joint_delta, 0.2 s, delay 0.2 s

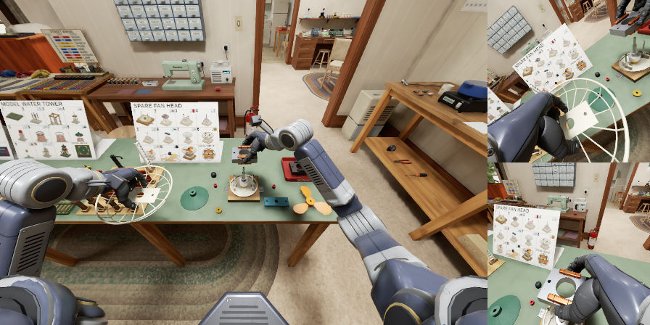R joints 22 55 -49 91 44 -75 54, 572 -10 198, 0 57 -82, 100 0 0, 63, tips 13 8 125, 23 86 125, 5 86 125, -10 42 56, -22 42 51. L joints 83 55 -57 126 61 -99 21, 383 310 194, 0 -6 -100, -100 0 0, 33, tips 15 -14 124, 16 -79 125, 6 -45 63, -10 -42 56, -22 -42 51. Torso joints 564. Base. Head 0 45. Camera 108 -7 609, 71 0 -71, 0 -100 0

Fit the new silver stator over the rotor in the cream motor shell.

R517462487559475485518485t506545488i499479498m500477495r500501499l501500500 L501500501501501499500485t501486498i501515498m500500500r500500501l500500500 E499500
